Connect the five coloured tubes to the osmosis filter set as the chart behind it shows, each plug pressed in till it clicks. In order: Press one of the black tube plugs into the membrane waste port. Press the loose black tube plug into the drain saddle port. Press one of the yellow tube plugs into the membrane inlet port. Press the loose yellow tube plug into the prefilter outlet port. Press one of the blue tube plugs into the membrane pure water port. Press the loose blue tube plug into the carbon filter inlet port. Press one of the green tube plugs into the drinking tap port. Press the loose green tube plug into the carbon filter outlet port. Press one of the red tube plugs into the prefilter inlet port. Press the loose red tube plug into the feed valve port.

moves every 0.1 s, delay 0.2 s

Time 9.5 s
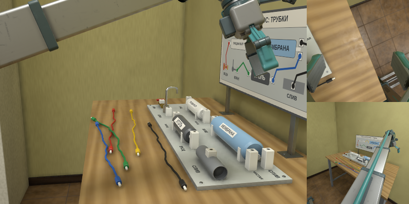C514 R554525391534590472481477405096e512483398

hold
B502500499
B507500495
B514500489
B521500484
B529501479
B536501474
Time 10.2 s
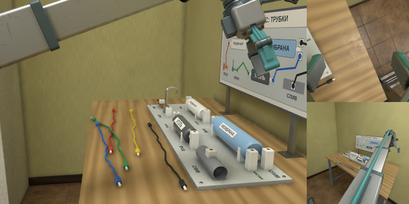C514 R555525390533590471478477405096e514483399

B542502469
B547504465
B553505461
B559506458
B563509455
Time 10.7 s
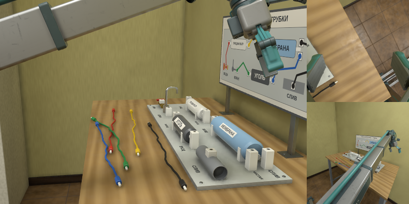C514 R557525387530590468469477408096e516483401

B566513452
B569515450
B571518448
B572521447
B571524447
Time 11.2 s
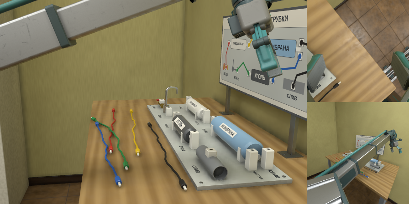C514 R555525384524590463453478414096e518483404

B570527448
B567529448
B565530449
B561531451
B556532454
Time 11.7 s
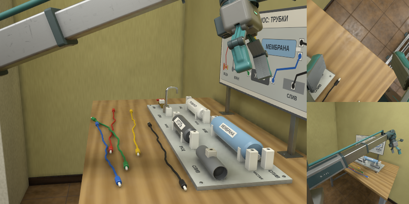C514 R545525381517590459438477425096e513483407

B551532457
B546531460
B541529464
B535526468
B529523472
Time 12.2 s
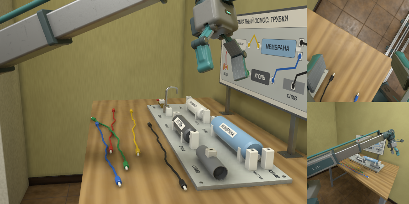C514 R530525378510590457427477436096e503483410

B523519477
B518515483
B512511488
B506506493
hold
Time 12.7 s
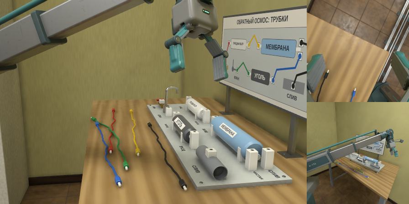C514 R520525377506590456421477442096e495483411

hold
hold
hold
hold
hold
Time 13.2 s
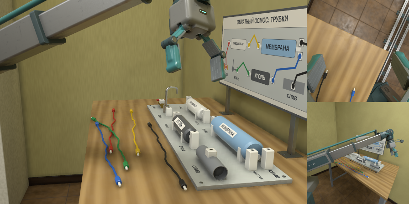C514 R520525377506590456421477443096e494483411

R500499500
R500494500e500494500
R500487500e500487500
R500478500e500478500
R500470500e500470499
R500465500e500466499
R500468500e500468500
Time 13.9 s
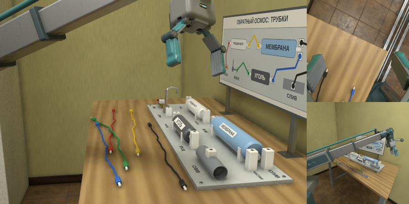C514 R520521377506590456421477443096e494477411

R500470500e500470500
R500472500e500472500
R500471500e500471500
R500470500e500470500
R500470500e500470500
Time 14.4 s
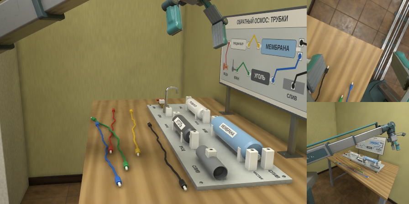C514 R520508377506590456421477443096e494464411

R500471500e500471500
R500472500e500472500
R500475500e500474500
R500481500e500480501
R500489500
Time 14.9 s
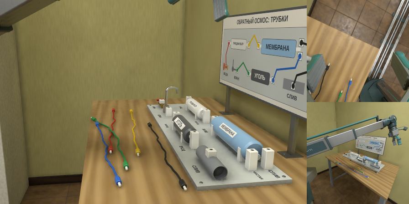C514 R520497377506590456421477443096e494455411

hold
hold
hold
R498507515497504496460
R495515531494508491460
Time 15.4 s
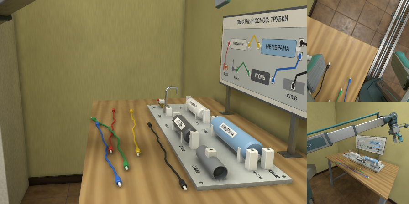C514 R520492377506590456421477443096e494450411

R494521551492512488460
R495523562491514486500
R497529564491514487460
R498538560491513488460
R498550551493511490460
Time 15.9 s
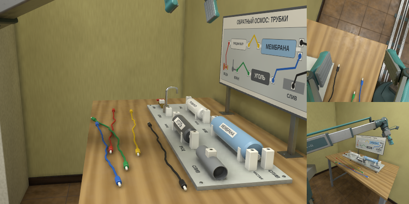C514 R518499392511584447412484455073e490457426

R498559543496510491500
R499566534498508492500
R499569528499506492500
R499571523500505493500
R499573520500505493500
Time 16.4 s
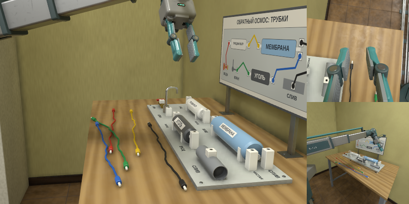C514 R518520411513578439405493470026e486479449

R499573518500505495500
R499574516499504497500
R499573516498504499500
R499573515498503499500
R499570513498503499500
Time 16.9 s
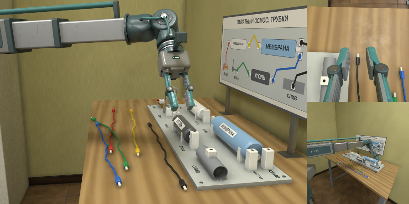C514 R517553420515576436403500477026e484511459

R499565511498503499500
R500557508498503500500
R500548506498503500500
R500532504
hold
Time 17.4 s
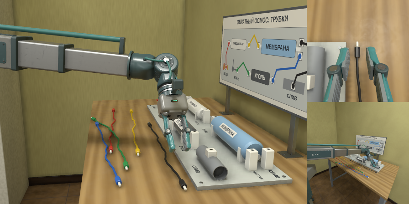C514 R517578424512573433402500482026e485534464

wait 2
R500500500
hold
R501505496
R503514490499500500500
R505523486498500500500
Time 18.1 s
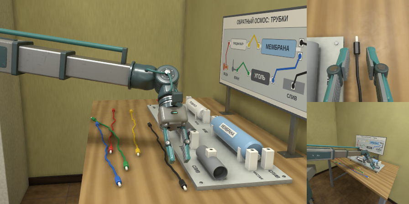C514 R517583424512573433402500483026e485538465

R505527486
R504526489
R502522493
R501516497
hold
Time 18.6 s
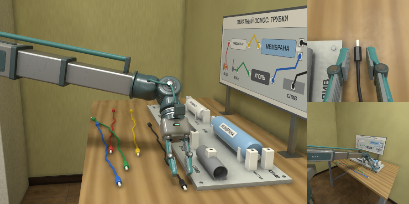C514 R519590420512572431402500483026e487545462

R500504500
hold
R500500500500500500474
hold
hold
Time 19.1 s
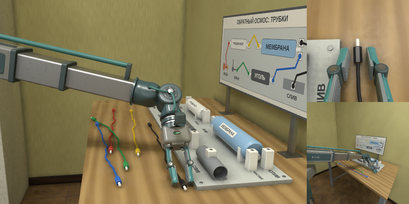C514 R519595419512572431402500483026e487549461

hold
hold
hold
hold
hold
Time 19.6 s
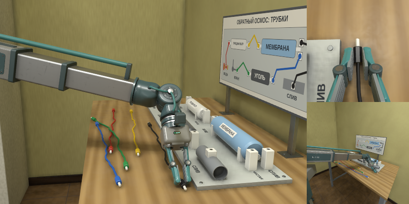C514 R519594419512572431402500483013e487549461

R492489498504501500500
R482478495509502501500
R466469489515503502500
R452468484519502503500
R442471479522502504500
R437475476524501504500
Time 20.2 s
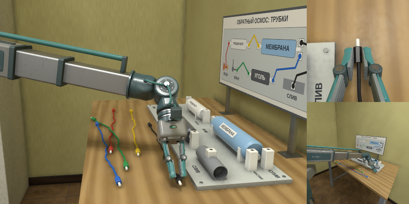C514 R514589418510577437401500484013e484542457

R436478474525501504500
R436480471525500504500
R438481467525500504500
R441481463525500504500
R447481457526500504500
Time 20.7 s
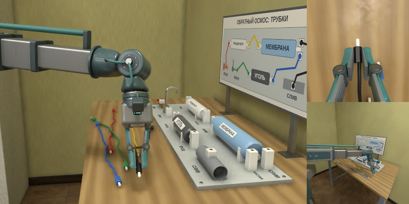C514 R487578407504595468401500486013e459522431

R457481451526501504500
R475481445525501503500
R496480441523503503500
R523482447520505503500
R545484458518508502500
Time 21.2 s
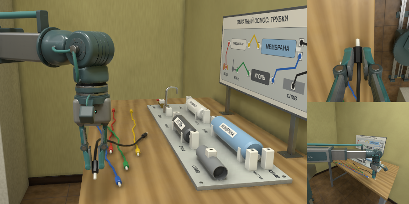C514 R470571391500600500401500487013e448515404

R561488475515511501500
R569491491513513500500
R571493506511515500500
R572495517510516500500
R570497526510516499500
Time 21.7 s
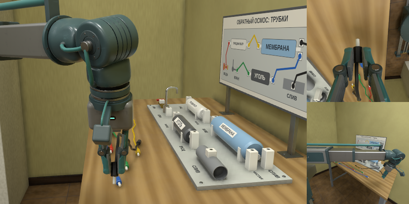C514 R489565376500597526400500500013e471511375

R568498532510517498500
R566499537510517497500
R565499540509518497500
R563500542509518497500
R562500544509518497500
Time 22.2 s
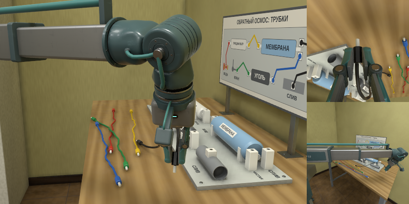C514 R517564387509592538403500523013e492512380

R560501546509517496500
R559502547509517496500
R558503548509518495500
R557504548509518495500
R557505549509518494500
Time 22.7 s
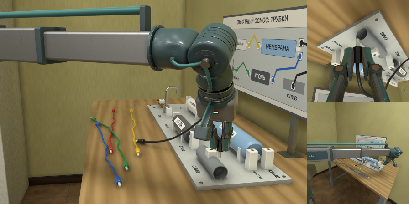C514 R541564405522587545411500545013e507516392

R555506549508518494500
R551506547507517493500
R546507544507516493500
R539509538506515494500
R533511532506513494500
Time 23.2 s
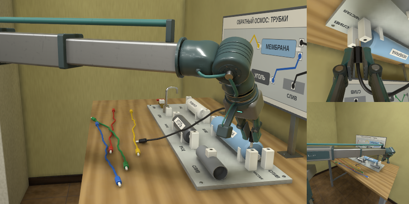C514 R562566422538580546423500564013e517520405

R524512524505510495500
R517512516504508495500
R509509509
hold
hold
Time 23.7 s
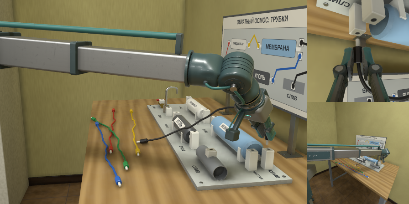C514 R575571435553572544436500577013e521529418

hold
R500500500
hold
hold
hold
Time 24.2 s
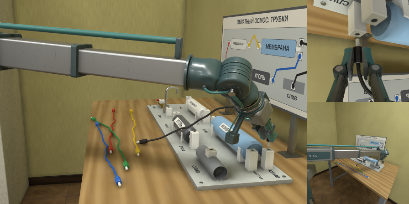C514 R576572436554572544437500578013e521529419

hold
hold
hold
hold
hold
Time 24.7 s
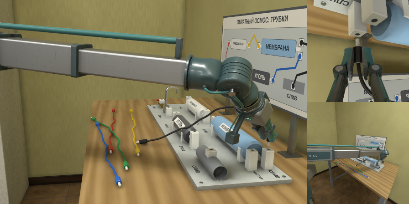C514 R576572436554572544437500577013e521529418

R499503499501500499500
R499506499
R499508499
R500509500
R500509500
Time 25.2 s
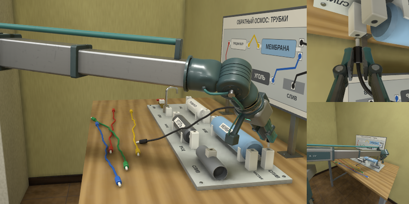C514 R576573436554571545437500577013e521531418

R500509500
R499510499
R499511499
R499513499
R499512499
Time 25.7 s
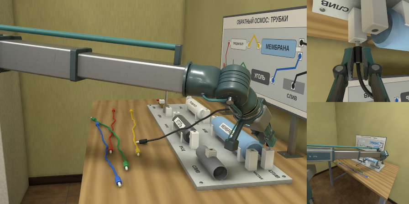C514 R576575436555570545437500577013e521533418

R500513499
hold
R500505500
R500499500
R500497500
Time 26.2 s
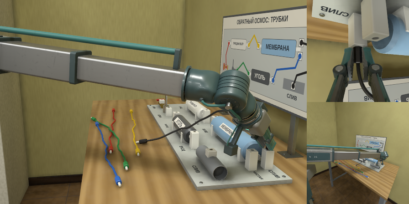C514 R576578436556570545437500578013e520536418

hold
hold
R499498499500500500511
hold
hold
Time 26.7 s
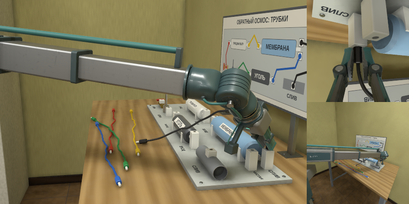C514 R576578436554571545437500577013e521535418

hold
hold
hold
hold
hold
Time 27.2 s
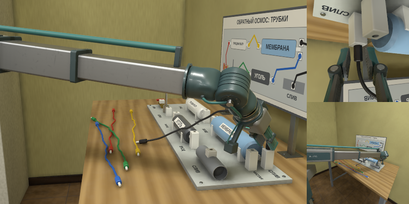C514 R576577436555571545437500577024e521534418

R493490496499501501500
R484480493498503503503
R469471493496506505500
R456470497494508508500
R445476505492511511500
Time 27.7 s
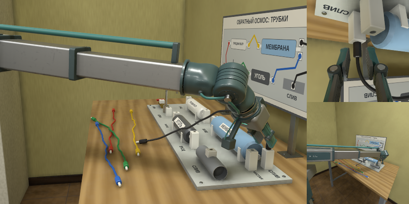C514 R571572434554573542439500579027e517529418

R439484512491513514500
R437492520491514515500
R437498525491515516500
R440502528491515517500
R443504530492515518500
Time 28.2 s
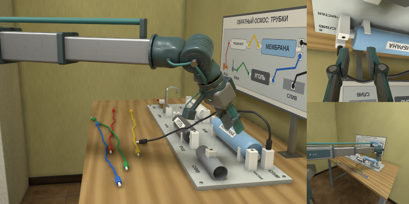C514 R550566438547584526451500587027e502518428

R447505530493515518500
R450506531494515518500
R453506532494515518500
R456505533495515519500
R459505533496515519500
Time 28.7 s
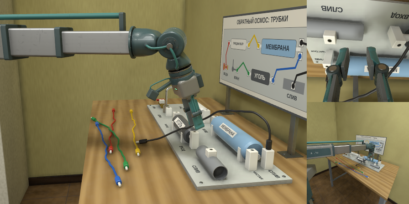C514 R526568451526596508473500596027e486513451

R462506533497516519500
R465507533498515519500
R468508534499515520500
R471508534499515520500
R474509535500515520500
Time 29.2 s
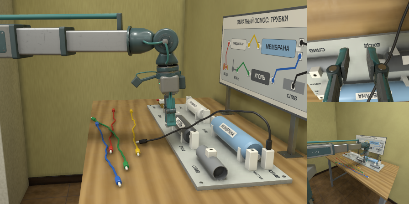C514 R511570465501600500495500600027e485514467

R477511535501515519500
R480513535502515519500
R484515534503515519500
R487517532504515519500
R491521527504514517500
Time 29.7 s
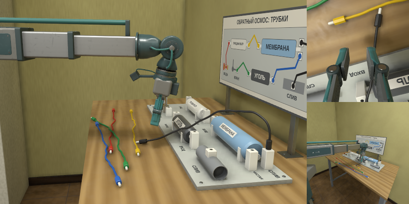C514 R502575479475597504516500599027e490519477

R495523520504512515500
R498517511503508510500
R499510505
hold
hold
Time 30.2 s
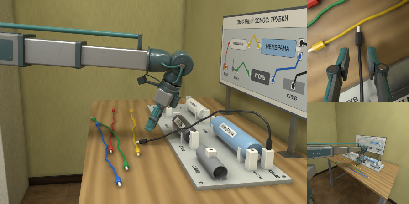C514 R499582486459590513530500595027e497529479

R500500500
hold
R496505501
R490513504500500501500
R485522505
R485526505
R489525503
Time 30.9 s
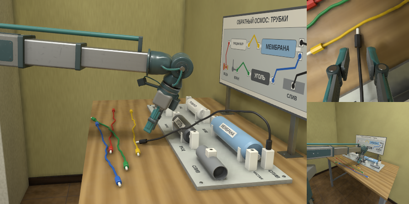C514 R498583487459590513531500595027e497530479

R494521502
R497515501
hold
hold
hold
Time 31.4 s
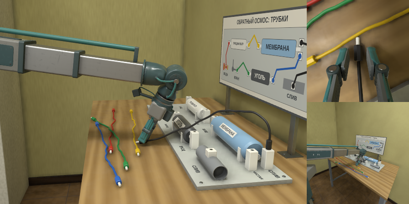C514 R494593488458590513531500595027e493538481

R500500500500501500473
hold
hold
hold
hold
hold
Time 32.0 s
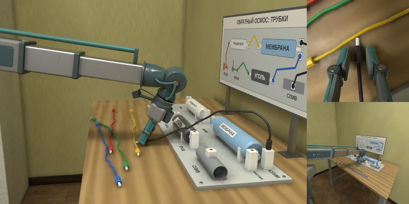C514 R494593488458590514531500595017e493539480

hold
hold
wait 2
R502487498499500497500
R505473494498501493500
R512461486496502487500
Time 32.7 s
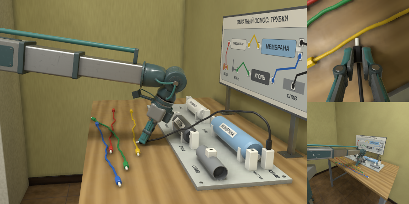C514 R494593488458590514531500595013e493538480

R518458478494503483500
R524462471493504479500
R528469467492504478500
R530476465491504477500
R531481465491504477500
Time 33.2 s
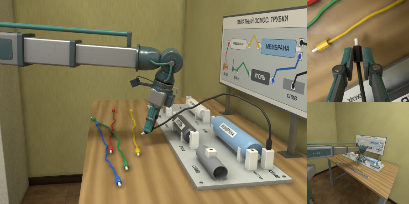C514 R499580482474596509534500594014e488524477

R531485464490504477500
R531488464490504477500
R532490464490504477500
R532492464489504477500
R532493464489504477500
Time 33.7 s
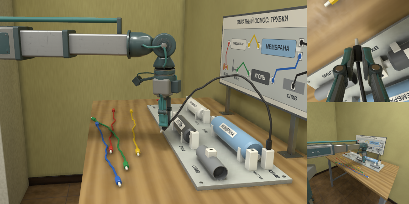C514 R511572468505600498539500592013e483516471

R531493464489504477500
R531494464489504477500
R531494465489504477500
R531494465488504478500
R530496466488504478500
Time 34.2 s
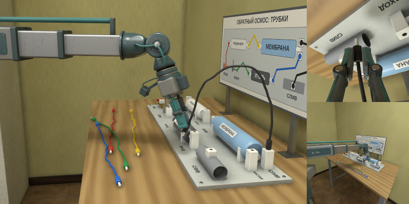C514 R524569453535592482544500590013e479517466

R526501470489504480500
R521507476491503482500
R515512484492502486500
R509515491494502490500
R504513496
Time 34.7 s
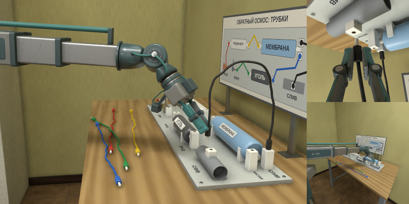C514 R535568440558574467549500587013e477525462

hold
hold
hold
hold
R500499500502500502500
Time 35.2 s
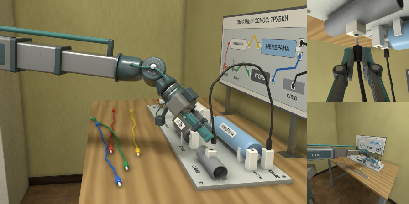C514 R538573438564567462551500586013e476532463

R500498500503500505500
R499498500505500507500
R499498501505500509500
R499499501505500508500
R499499501504500506500
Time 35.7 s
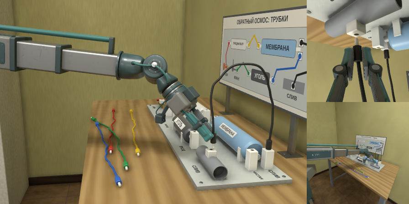C514 R538572438561571464551500586013e478530462

R499500501502500504500
hold
R500500500
hold
hold
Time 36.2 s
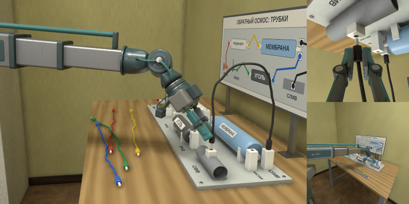C514 R537572439555577468551500586013e481526460

hold
R499501499503500499500
R499503498505500498500
R499505498
R499507499
R500509500501500499500
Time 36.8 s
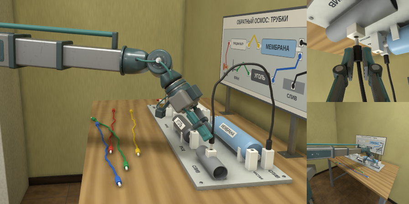C514 R537573438556577470551496586013e480527459

R500509500
R500510500
R500512500
R500512500
R500513500
